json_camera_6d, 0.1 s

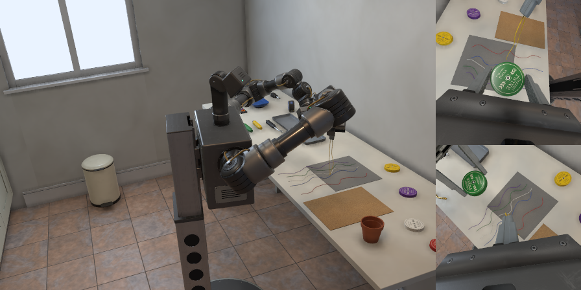R 493 -37 1825, 24 51 83, 95 7 -31, 0. L 461 -70 1972, 27 91 -31, -95 20 -24, 69. Base. Camera 1019, -7 -90 -43
{"right": {"position": [0.493, -0.037, 1.825], "rotation": [0.213, -0.859, 0.465, 0.948, 0.067, -0.311], "gripper": 0.000}, "left": {"position": [0.461, -0.070, 1.972], "rotation": [0.156, -0.360, -0.920, -0.951, 0.198, -0.239], "gripper": 0.069}, "base": [0.000, 0.000, 0.000]}

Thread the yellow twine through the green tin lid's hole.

{"right": {"position": [0.493, -0.045, 1.820], "rotation": [0.214, -0.859, 0.466, 0.948, 0.067, -0.311], "gripper": 0.000}, "left": {"position": [0.466, -0.069, 1.963], "rotation": [0.157, -0.360, -0.920, -0.950, 0.198, -0.240], "gripper": 0.055}, "base": [0.000, 0.000, 0.000]}
